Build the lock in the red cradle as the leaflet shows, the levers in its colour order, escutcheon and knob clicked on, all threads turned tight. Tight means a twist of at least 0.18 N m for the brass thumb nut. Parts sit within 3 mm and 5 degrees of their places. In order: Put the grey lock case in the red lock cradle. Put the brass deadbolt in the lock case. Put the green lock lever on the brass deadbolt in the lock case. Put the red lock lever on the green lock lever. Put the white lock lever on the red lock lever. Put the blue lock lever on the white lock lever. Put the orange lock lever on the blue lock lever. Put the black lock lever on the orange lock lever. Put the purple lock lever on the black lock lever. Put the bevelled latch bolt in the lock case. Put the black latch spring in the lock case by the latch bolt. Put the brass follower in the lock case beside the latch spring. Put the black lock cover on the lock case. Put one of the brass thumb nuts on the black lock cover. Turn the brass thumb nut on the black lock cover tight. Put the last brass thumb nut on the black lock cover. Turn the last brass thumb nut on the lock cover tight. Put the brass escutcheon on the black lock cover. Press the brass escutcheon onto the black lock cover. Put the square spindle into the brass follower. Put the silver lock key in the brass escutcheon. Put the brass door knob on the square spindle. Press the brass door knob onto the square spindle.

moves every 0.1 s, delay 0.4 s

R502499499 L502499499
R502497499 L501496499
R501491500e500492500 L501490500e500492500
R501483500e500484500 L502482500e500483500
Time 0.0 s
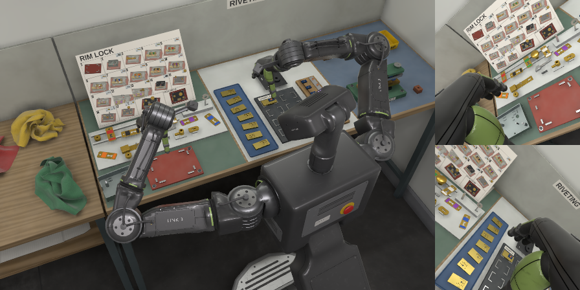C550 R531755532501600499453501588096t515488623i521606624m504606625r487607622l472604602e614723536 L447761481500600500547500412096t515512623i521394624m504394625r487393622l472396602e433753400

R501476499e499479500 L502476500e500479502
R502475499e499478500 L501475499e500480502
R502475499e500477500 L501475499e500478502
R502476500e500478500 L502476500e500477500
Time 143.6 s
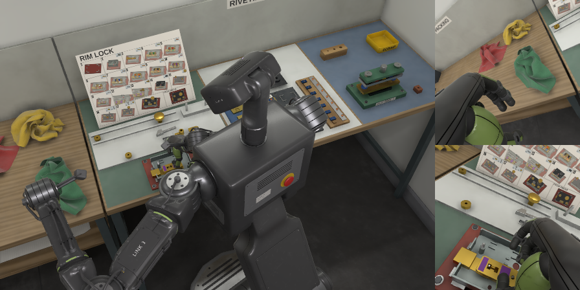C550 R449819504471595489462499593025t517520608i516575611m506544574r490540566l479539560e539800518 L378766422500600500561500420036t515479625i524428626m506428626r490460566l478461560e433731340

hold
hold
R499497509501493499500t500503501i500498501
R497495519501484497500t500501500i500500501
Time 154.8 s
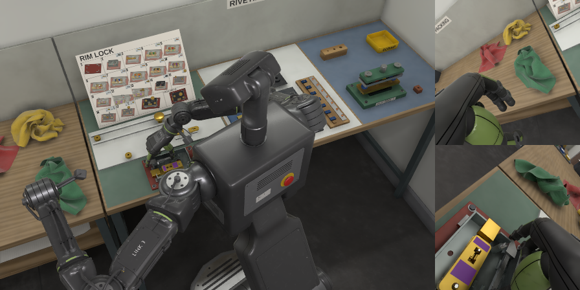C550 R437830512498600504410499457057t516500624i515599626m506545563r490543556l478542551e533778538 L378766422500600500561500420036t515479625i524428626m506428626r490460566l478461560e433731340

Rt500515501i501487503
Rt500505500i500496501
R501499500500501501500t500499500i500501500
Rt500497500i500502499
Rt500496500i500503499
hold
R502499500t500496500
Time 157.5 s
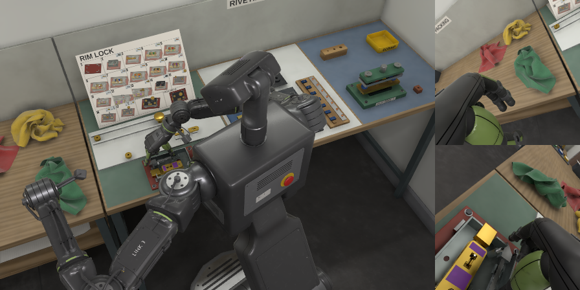C550 R436828512497600503410499457064t515492624i515599626m506543574r490541566l479540559e532778538 L377766422500600500561500420036t515479625i524428626m506428626r490460566l478461560e433731340

R500499499
hold
hold
R502498501
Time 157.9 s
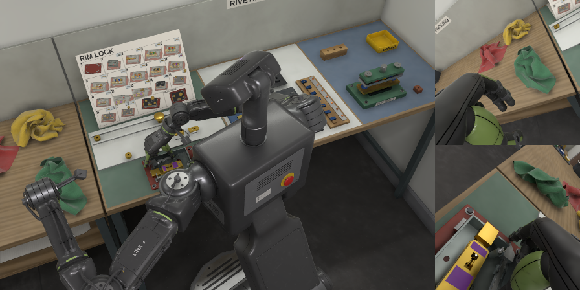C550 R435830511497600504410499457065t515491624i515599626m506543574r490540566l478539560e532778538 L378766422500600500561500420036t515479625i524428626m506428626r490460566l478461560e433731340

R503497501
R503492500
R502488500
R502486500
R501487500
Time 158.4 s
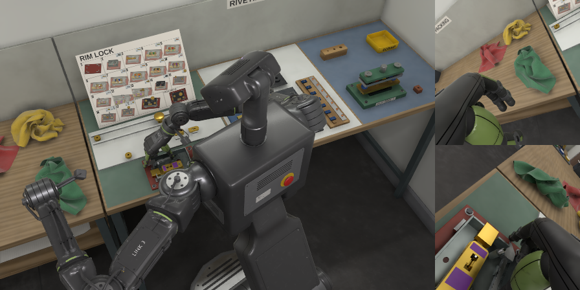C550 R435830511497600504410499457065t515492624i515599626m506543574r490540566l478539560e531778538 L377766422500600500561500420036t515479625i524428626m506428626r490460566l478461560e433731340

R501492500
R501496499
hold
hold
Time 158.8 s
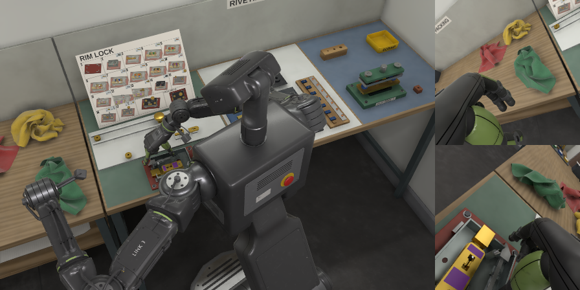C550 R436825512497600504410499457065t515492624i515599626m506543574r490540566l478539560e532776539 L378766422500600500561500420036t515479625i524428626m506428626r490460566l478461560e433731340

R502496503t500506500i500497499
R503493507499501500500t500512500i500491499
R503492509t500512500
R503493510t500511500i500489500
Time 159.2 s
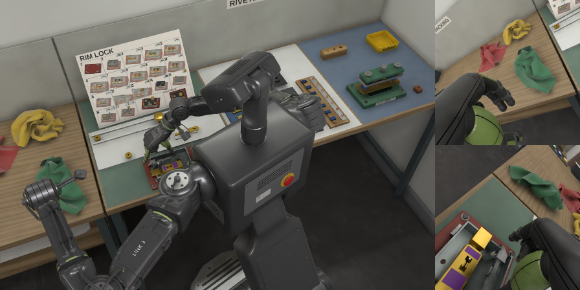C550 R436824512497600504410499457065t515492624i515599626m506543574r490540566l478539560e532776539 L378766422500600500561500420036t515479625i524428626m506428626r490460566l478461560e433731340

R503494514500501500500t500512500i500487500
R504496518499501500500t500512500i500487500e504493505
R505497521499501500500t500511500i500488500
R505497522499501500500t500509500i500495500
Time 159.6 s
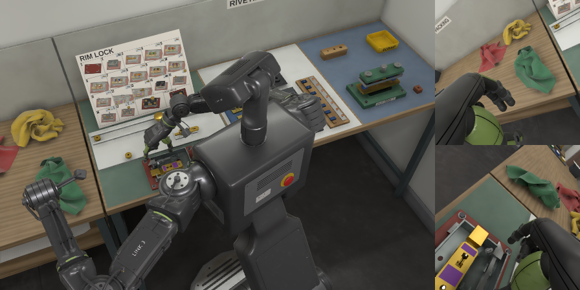C550 R436821514497600503409499458049t515503624i515590625m506543574r490540566l478539560e533775541 L378766422500600500561500420036t515479625i524428626m506428626r490460566l478461560e433731340

R505498522499501500500t500507500i500496500
R505499522499501500500t500502500i500497500
R505499523499502500500t500499500i499500500
R505499522t500504499i500495499m500500499
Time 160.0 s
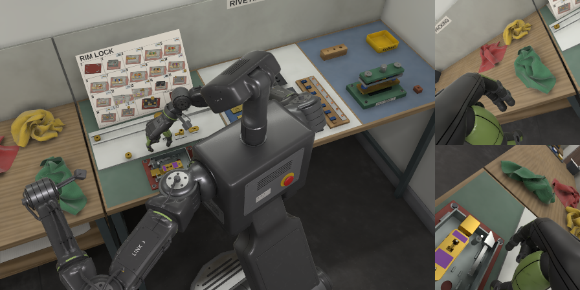C550 R437820521498600502409498459030t515515625i515577625m506543574r490540566l478539560e534772542 L377766422500600500561500420036t515479625i524428626m506428626r490460566l478461560e433731340

R505501521500501500500t500501500i500499500m499500500
R504502519t500507499i501493499m500500499r500500499l501501499
R503504514499501500500t500499500i500501500m500500501r500501500l501500500
R503505509t500499500i500501500
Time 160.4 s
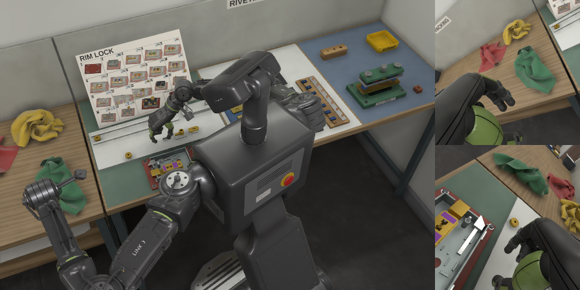C550 R439820533498600500408498461023t515520625i515573625m506543574r490540566l478539560e537771544 L378766422500600500561500420036t515479625i524428626m506428626r490460566l478461560e433731340

R503506507r500500501
R503506507t500499500
R502503504
R501500502500501501500
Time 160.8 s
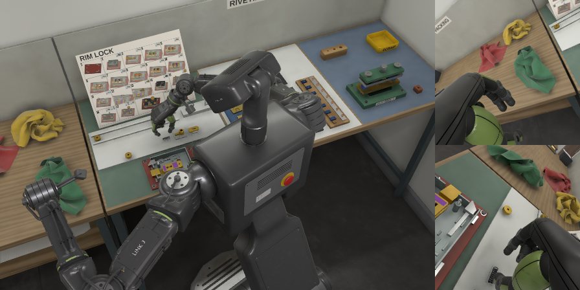C550 R440821540498600499407498462017t515524624i516569625m506543573r490540566l479539559e537771544 L378766422500600500561500420036t515479625i524428626m506428626r490460566l478461560e433731340

hold
hold
R501504499
R501509500501500499500
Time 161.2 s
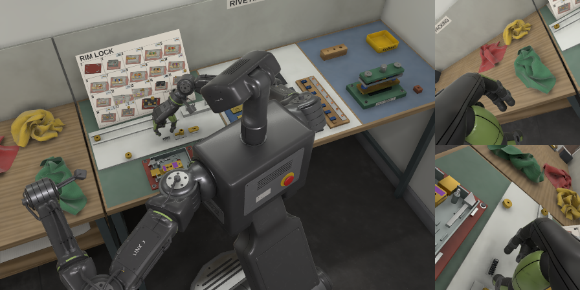C550 R440824542498600499407498462020t515522624i515571625m506543574r490540566l479539560e537772544 L378766422500600500561500420036t515479625i524428626m506428626r490460566l478461560e433731340

R501511500
R501511500
R501511499
R501508499
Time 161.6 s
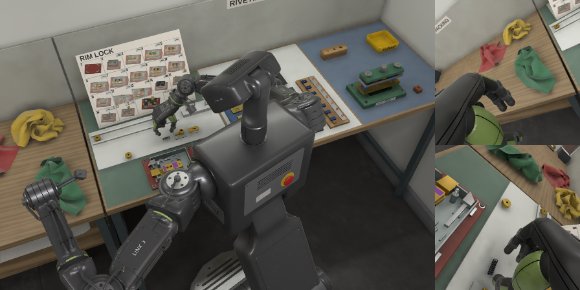C550 R440825542498600499407497463020t515522624i515571625m506543574r490540566l479539560e537773543 L378766422500600500561500420036t515479625i524428626m506428626r490460566l478461560e433731340

R501504500
hold
hold
Rt500504500i500497500
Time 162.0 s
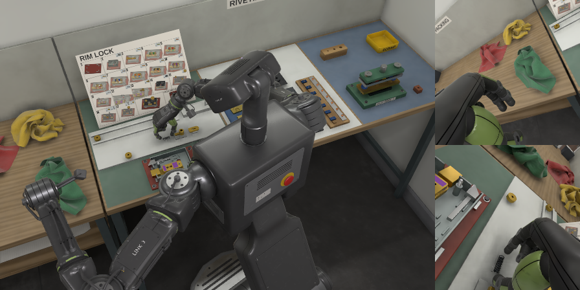C550 R440830542498600499407498463020t515522624i515571625m506543574r490540566l479539560e536775542 L378766422500600500561500420036t515479625i524428626m506428626r490460566l478461560e433731340

hold
Ri500497500
Rt500505500i500497500
Ri500497500
Rt500505500i500497500
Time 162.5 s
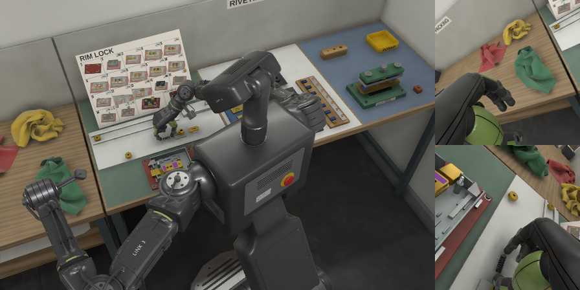C550 R440831542498600500407498463020t515522624i515570625m506543574r490540566l479539560e536775541 L378766422500600500561500420036t515479625i524428626m506428626r490460566l478461560e433731340

Rt500506500i500497501
Ri500497500
Rt500508499i500496500
Rt500509499i500494500
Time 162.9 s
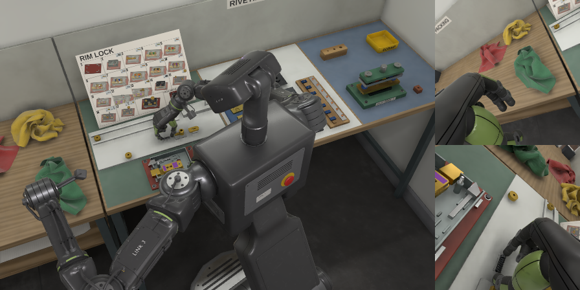C550 R440831543499600500407499463017t515523625i516567625m506543574r490540566l479539560e536774542 L378766422500600500561500420036t515479625i524428626m506428626r490460566l478461560e433731340

Rt500506498i500497499
Rt500510498i500494498m500500498r500500498l500501499
Rt500512497i501492497m500500497r500500497l500500497
Rl501500497
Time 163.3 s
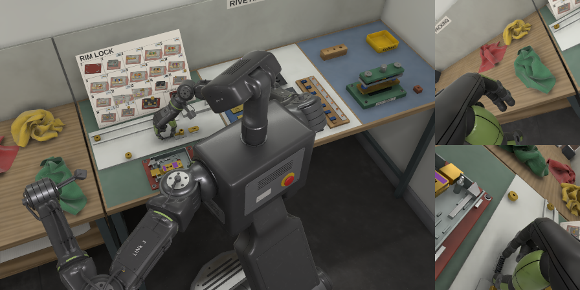C550 R440831543499600500407499463014t515525625i516564626m506543574r490540566l479539560e536774542 L378766422500600500561500420036t515479625i524428626m506428626r490460566l478461560e433731340

Rm500500497r500500497l501500497
R501498499m500500497r500500497l501500497
R501494499m500500497
R501491500i501492498m500500497r500500497l500500498
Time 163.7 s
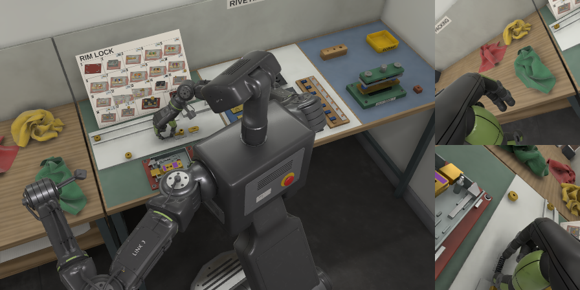C550 R440831543499600500407499463013t515525625i515563625m506544572r490540564l479539558e536774542 L378766422500600500561500420036t515479625i524428626m506428626r490460566l478461560e433731340

R501490500
R502491500m500500497r500501497l500500498
R502492500
R501494500t501510498m500500497r500501498l500501498
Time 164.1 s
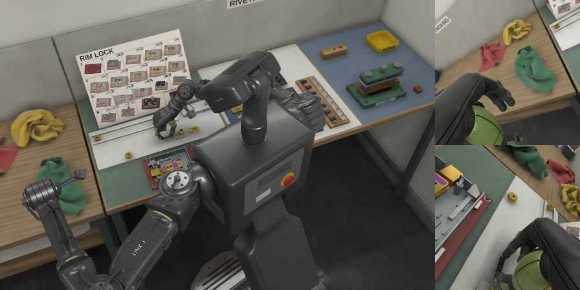C550 R440829542498600500407498463012t515526625i515564625m507544569r490540561l479539554e536774542 L377766422500600500561500420036t515479625i524428626m506428626r490460566l478461560e433731340

hold
Rm500501497r499501498
hold
R501498499l500501499
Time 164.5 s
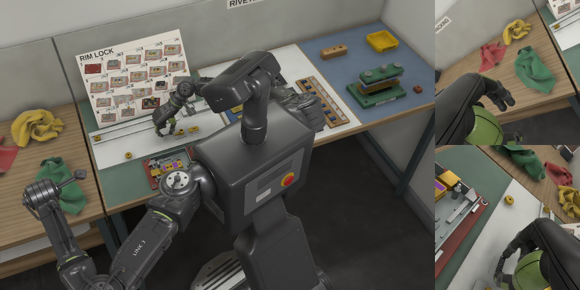C550 R440826543498600500407498463012t515526625i515564626m507544566r490541558l479539552e536773543 L378766422500600500561500420036t515479625i524428626m506428626r490460566l478461560e433731340

R502491497r500502499
R504484493
R509482481499501502500e513495507
R514486469
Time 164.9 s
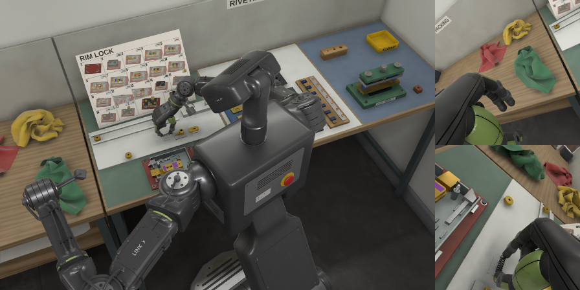C550 R440826542498600500407498463013t515527625i515564626m507545563r490541556l478540551e536773543 L378766422500600500561500420036t515479625i524428626m506428626r490460566l478461560e433731340

R516492461499501502500
R516498459499501503500
R515504465
R511507473499500501500
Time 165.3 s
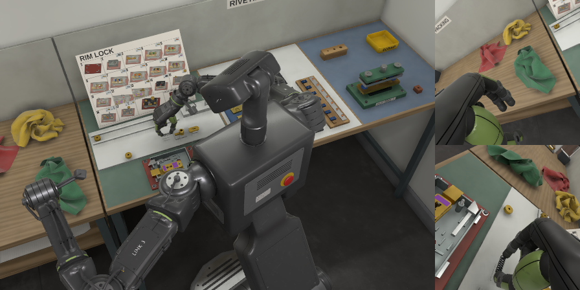C550 R442820537497600499407497464013t515527625i515564626m507545563r490543556l478541551e540771545 L377766422500600500561500420036t515479625i524428626m506428626r490460566l478461560e433731340

R506508485
R503507495499500500500
R501503500
R501501500
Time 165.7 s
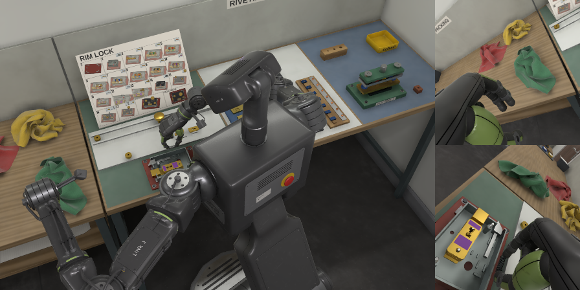C550 R449821519493600498407493465013t515527625i515564626m507545563r490543556l478541551e548776544 L378766422500600500561500420036t515479625i524428626m506428626r490460566l478461560e433731340

hold
hold
R502498499
R502497498
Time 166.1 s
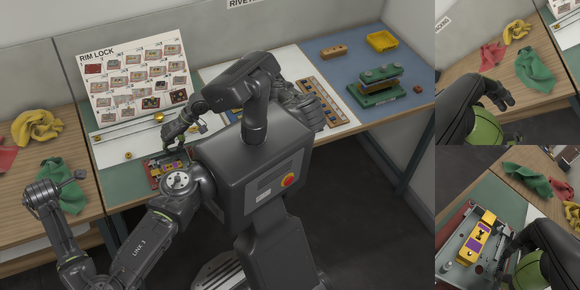C550 R449823518494600497407493465013t515527625i515564626m507545563r490543556l478541551e549777543 L378766422500600500561500420036t515479625i524428626m506428626r490460566l478461560e433731340

R503497498500499501500
R503497498
R502498499500499500500
hold
hold
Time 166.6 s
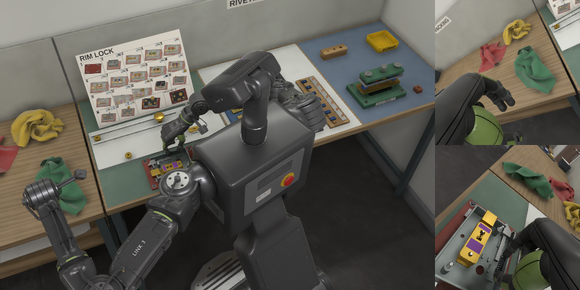C550 R450822518494600497407493465013t515527625i515564626m507545563r490543556l478541551e549777543 L378766422500600500561500420036t515479625i524428626m506428626r490460566l478461560e433731340

hold
R501499499500501500500
R502500499
R503504500499500503500
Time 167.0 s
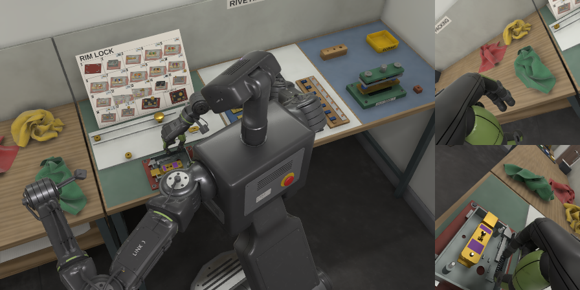C550 R450822517493600497407493464013t515527625i515564626m507545563r490543556l478541551e549777543 L378766422500600500561500420036t515479625i524428626m506428626r490460566l478461560e433731340

R503507501499500505500
R503506501499500504500
R502503500
R501502500
hold
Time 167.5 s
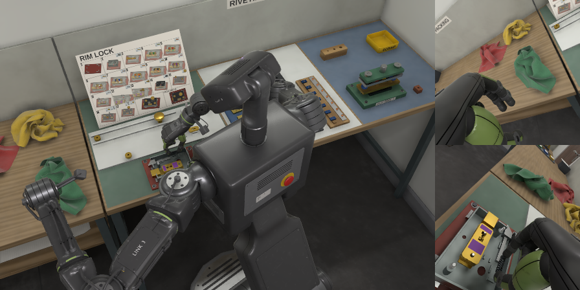C550 R450823517492600497407491464013t515527625i515564626m507545563r490543556l478541551e550777543 L377766422500600500561500420036t515479625i524428626m506428626r490460566l478461560e433731340

R501500500
hold
hold
hold
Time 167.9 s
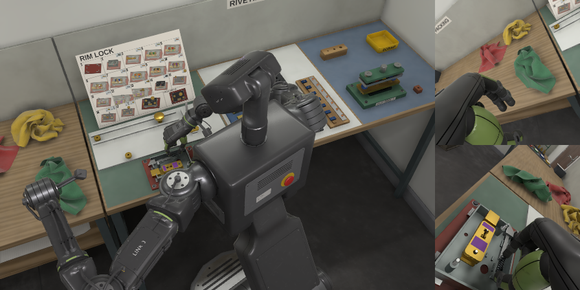C550 R450825517488599496407487464013t515527625i515564626m507545563r490543556l478541551e552779542 L378766422500600500561500420036t515479625i524428626m506428626r490460566l478461560e433731340

Rt501505499i501495499
R501499500500501500500t500501500i500499500
Rt500498500i500502500
Rt500496500i500504500
Rt500495500i500505500
Rt500497500i500505500m500500501
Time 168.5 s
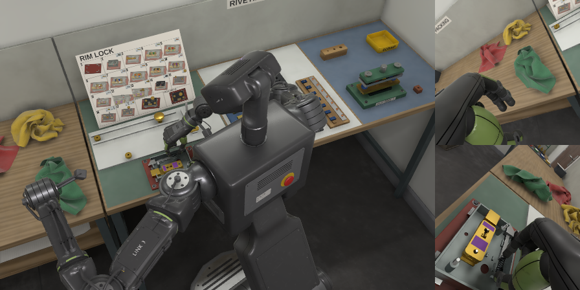C550 R450826518488599496407488465014t515526625i515564626m507545563r490543556l478541551e552779542 L378766422500600500561500420036t515479625i524428626m506428626r490460566l478461560e433731340

R501497500t500499500i500503500m500499505r500499502l501498502
R501494500t500501500m500499506r500498506l500498505
R501493500m500500506r500498505
R501494500m500500506r500498504
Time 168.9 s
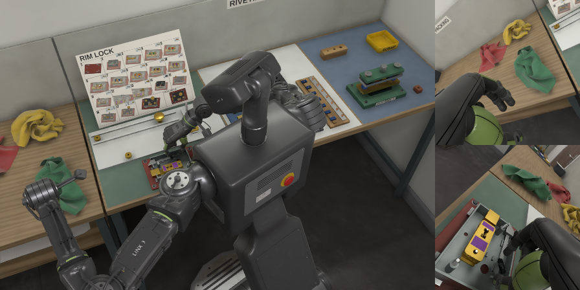C550 R450826517488599496407488465021t515522625i515570626m507545563r490543556l478541551e552779542 L378766422500600500561500420036t515479625i524428626m506428626r490460566l478461560e433731340

R502494500t500501500m500500502r500498503l500501503
R502494500i500499500m500500502r500499503l501501503
R501496500500499500500m499500502
R501498499r500500502
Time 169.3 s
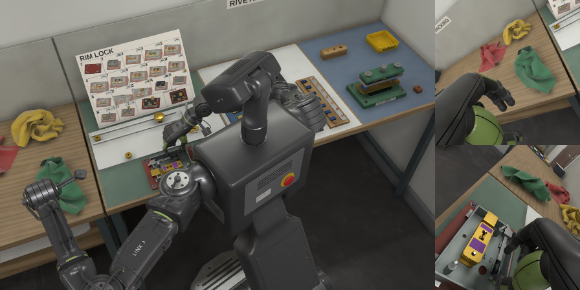C550 R450823517488599496407488465020t515522625i515571626m507544570r490541561l478539555e552778543 L378766422500600500561500420036t515479625i524428626m506428626r490460566l478461560e433731340

Rr500500502l500499501
Rm500500501
R501499500t500506500i500493500m500500501r500501501l500499501
R501498500500500499500
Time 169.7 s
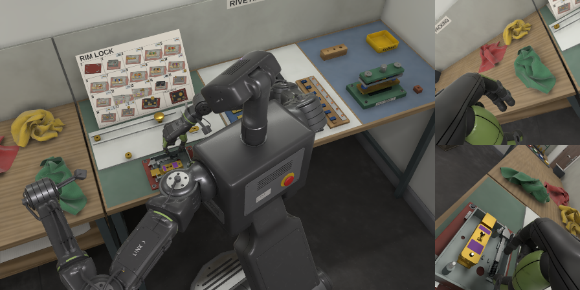C550 R450822518488599496407488464019t515523625i515570626m506544572r490540564l479540558e552778543 L378766422500600500561500420036t515479625i524428626m506428626r490460566l478461560e433731340

R501496500501500498500t500506500i500493500
R500495500501500498500t500506500i500493500
R500495500501500498500t500505500i501493500
R501496500501500497500t500505500i501493500
R501496500501500497500t500506499
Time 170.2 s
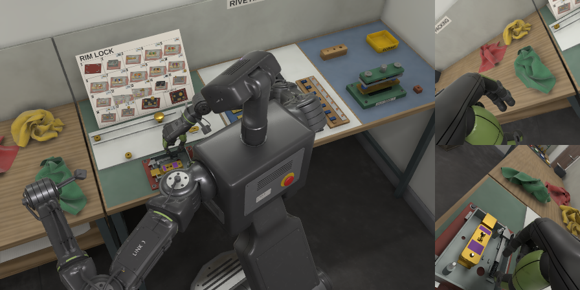C550 R450822517490599496407490464010t515528625i515564626m506543574r490540566l478539559e551777543 L378766422500600500561500420036t515479625i524428626m506428626r490460566l478461560e433731340

R500498500501500497500i500494498
R499500500501500498500t501513496i502487495m500500498r500500498l500501498
R499501501501500498500t500501500i500501500m500500501r499500500l501500500
R499501501501499498500m500500501r500500501
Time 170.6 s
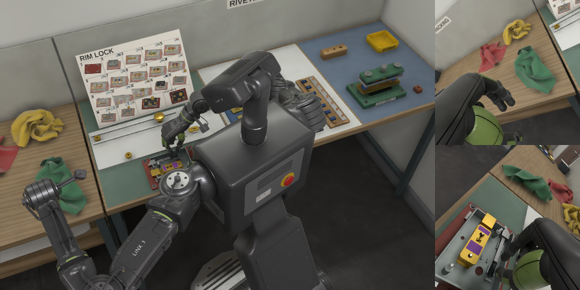C550 R450820518494600498407494464001t515534625i516557626m506543574r490540566l478539559e549776544 L378766422500600500561500420036t515479625i524428626m506428626r490460566l478461560e433731340

R499500500501499498500r500500501l500500501
R500500500500500498500
hold
hold
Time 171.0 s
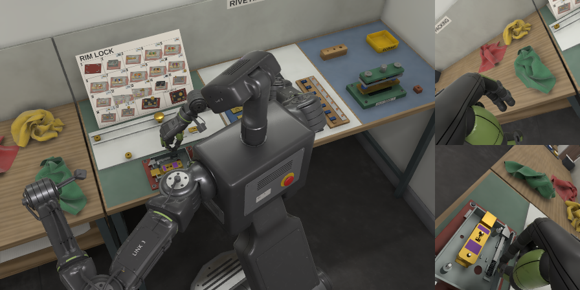C550 R449821518497600499407497464000t515539624i517553625m506543574r490540565l479539559e547775544 L378766422500600500561500420036t515479625i524428626m506428626r490460566l478461560e433731340

R501499500501500500500
hold
R501499500
R501500500
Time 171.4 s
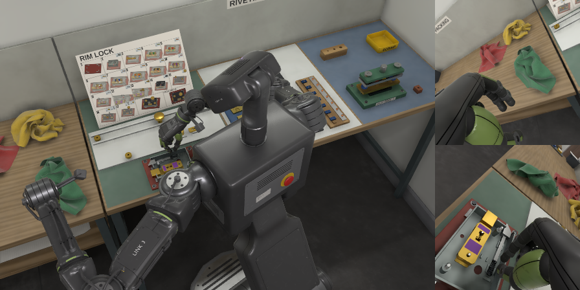C550 R449821518500600499407500463000t515538624i516556626m506544575r490540566l478539559e545775544 L378766422500600500561500420036t515479625i524428626m506428626r490460566l478461560e433731340

R501504500
R501508500
R501510500
R502510500
R502508500
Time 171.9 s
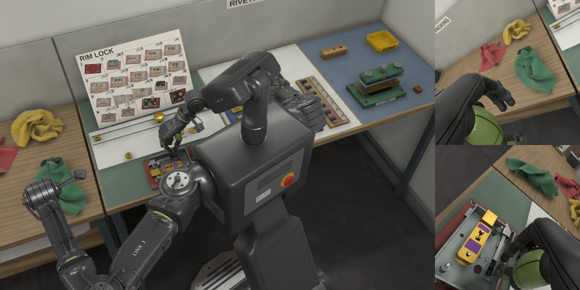C550 R449821518500600500407500463000t515538624i516556626m506544575r490540566l478539559e545775544 L378766422500600500561500420036t515479625i524428626m506428626r490460566l478461560e433731340

R501505500
hold
R502500500
R503499500
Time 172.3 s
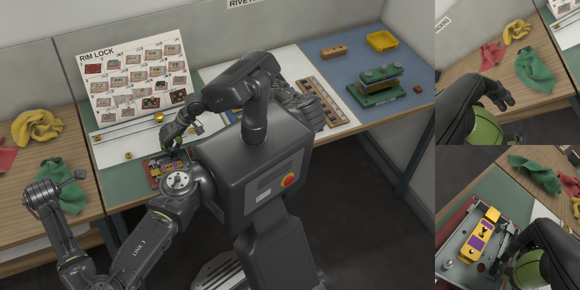C550 R449826518500600500407500463000t515538624i516556626m506544575r490540566l478539559e545777543 L378766422500600500561500420036t515479625i524428626m506428626r490460566l478461560e433731340

hold
R503499500
R503499501
hold
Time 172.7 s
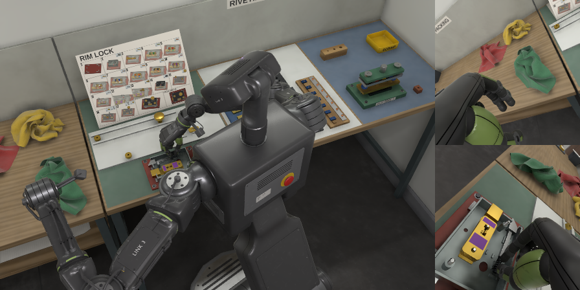C550 R449827518500600500407500463000t515538624i516556626m506544575r490540566l478539559e545777542 L378766422500600500561500420036t515479625i524428626m506428626r490460566l478461560e433731340

R502499500
R502499500
R502498500
R502492500
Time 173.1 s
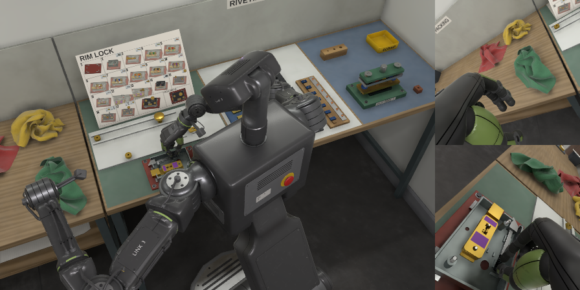C550 R450827518500600500407500463000t515538624i516556626m506544575r490540566l478539559e546777543 L378766422500600500561500420036t515479625i524428626m506428626r490460566l478461560e433731340

R501485500
R501483500
R501484500
R501490500
R501496499
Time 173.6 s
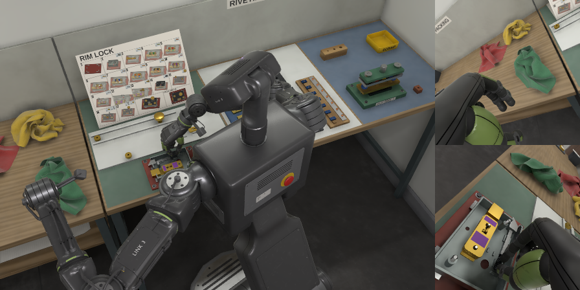C550 R450826518500600500407500463000t515538624i516556626m506544575r490540566l478539559e546777543 L378766422500600500561500420036t515479625i524428626m506428626r490460566l478461560e433731340

hold
hold
hold
hold
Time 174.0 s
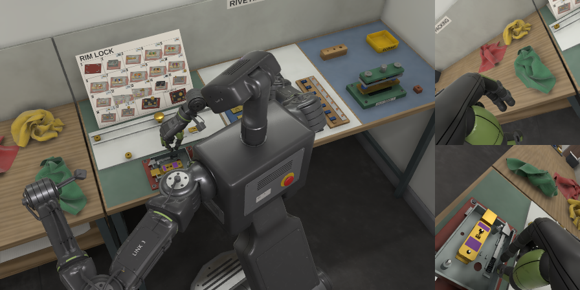C550 R450820519500600500407500463000t515538624i516556626m506544575r490540566l478539559e546774544 L378766422500600500561500420036t515479625i524428626m506428626r490460566l478461560e433731340

R499496499
R498495499
R498500499
R500505499
R501505499
hold
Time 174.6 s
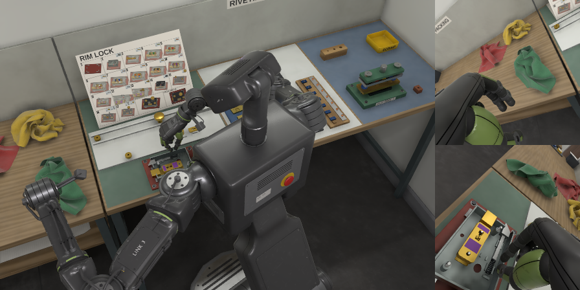C550 R449819518500600500407500463000t515538624i516556626m506544575r490540566l478539559e545774544 L378766422500600500561500420036t515479625i524428626m506428626r490460566l478461560e433731340

hold
hold
R502503500
R502508500
